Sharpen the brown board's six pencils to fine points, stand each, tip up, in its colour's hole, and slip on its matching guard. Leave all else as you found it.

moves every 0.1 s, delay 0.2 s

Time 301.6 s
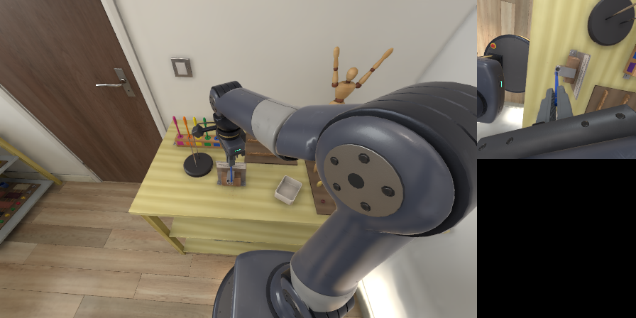C550 R494613340500600500481500598006e531525271 E504550

R501502499499559500500
R501502499499561500500
R501502499499560500500
R501502499499559500500
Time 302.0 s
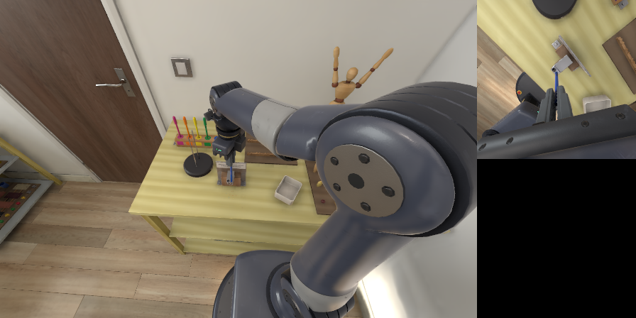C550 R494614340500600500566500575006e531525271 E504550

R501502499499559500500
R501502499499560500500
R501502499499560500500
R501502499499560500500
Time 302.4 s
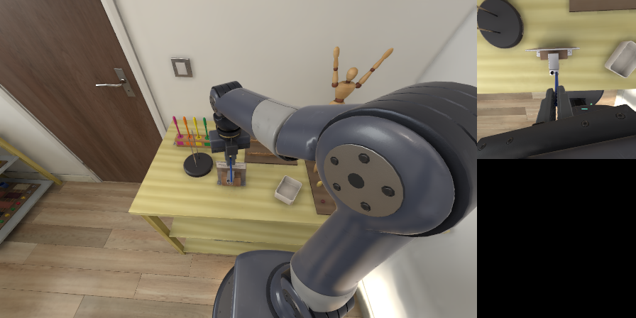C550 R494614340500600500599500484006e531525271 E504550

R501502499499561500500
R501502499500559500500
R501502499500559500500
R501502499499561500500
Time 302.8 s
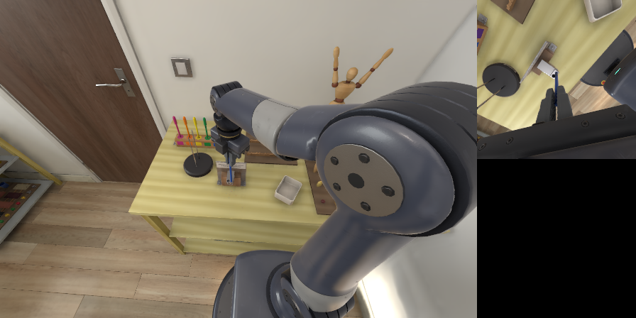C550 R494614340500600500550500413006e531525271 E504550

R501502500499560500500
R501502500499561500500
R501502499499561500500
R501502499500551499500
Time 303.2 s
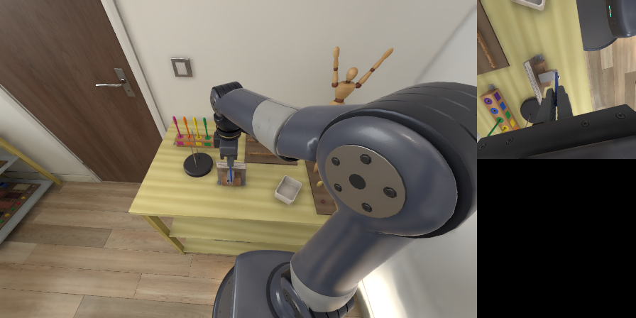C550 R494614340500600500474500404006e531525271 E504550

R501502499500527499500
hold
hold
R501500500500500500500
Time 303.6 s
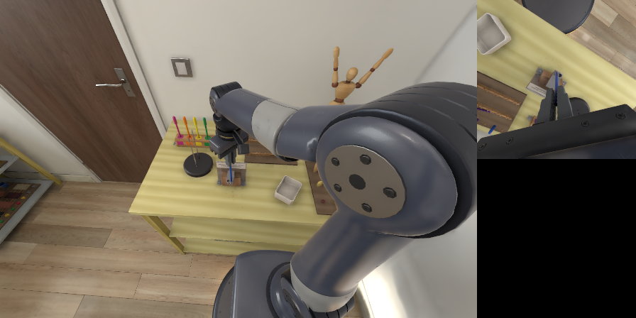C550 R494614340500600500425500434006e531525271 E504550

hold
hold
hold
hold
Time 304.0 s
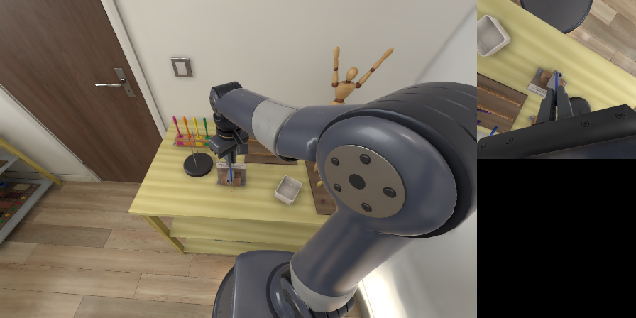C550 R494614340500600500425500434006e531525271 E504550

R501500500500500500510
R501500500500500500508
hold
hold
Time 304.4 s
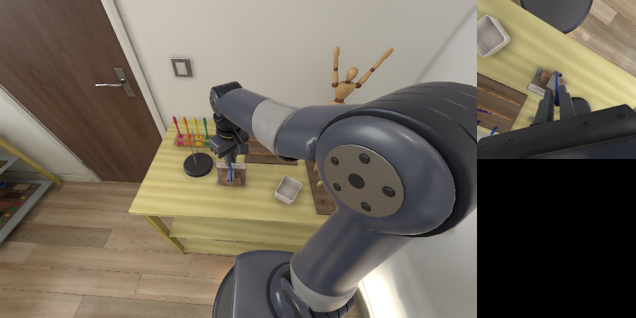C550 R494614341500600500425500434014e531525271 E504550

R500499499500489500500
R500499499500465500500
R501499499500447500500
R501500499500442500500
